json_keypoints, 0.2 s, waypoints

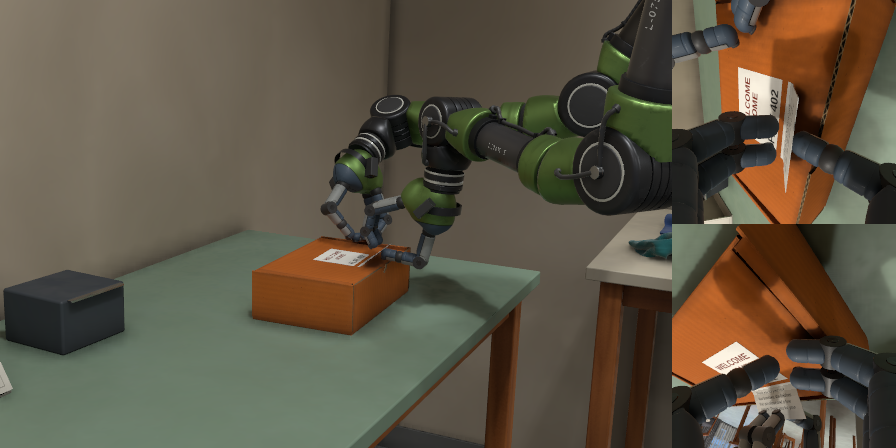R 594 -59 84, -17 42 -89, -52 -81 -28, 5, tips 0 -12 129, 12 10 131, -12 11 131. L 527 5 90, 70 6 -71, -71 -6 -71, 9, tips 0 14 130, 12 -12 130, -12 -12 131. Base. Camera -36 1316 455, 42 -88 -22, -90 -44 3
{"right": {"points": [614.5, -108.7, 191.5, 600.4, -48.2, 88.0, 587.1, -68.8, 80.9], "thumb": [0.0, -11.9, 129.4], "index": [11.5, 10.4, 130.5], "middle": [-11.5, 11.0, 130.5]}, "left": {"points": [442.1, -1.4, 174.7, 516.5, 4.5, 79.6, 536.8, 6.2, 100.0], "thumb": [0.0, 13.7, 129.7], "index": [11.5, -12.2, 130.5], "middle": [-11.5, -12.3, 130.6]}, "base": [0.0, 0.0, 0.000]}

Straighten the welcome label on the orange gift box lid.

{"right": {"points": [613.9, -108.9, 184.4, 599.7, -46.4, 82.0, 585.8, -68.0, 74.3], "thumb": [0.0, -12.1, 129.5], "index": [11.5, 13.2, 133.0], "middle": [-11.5, 10.9, 130.6]}, "left": {"points": [442.9, -1.1, 174.3, 519.9, 4.7, 81.9, 534.6, 6.0, 96.6], "thumb": [0.0, 8.7, 129.7], "index": [11.5, -7.2, 130.5], "middle": [-11.5, -7.3, 130.6]}, "base": [0.1, -0.1, 0.000]}
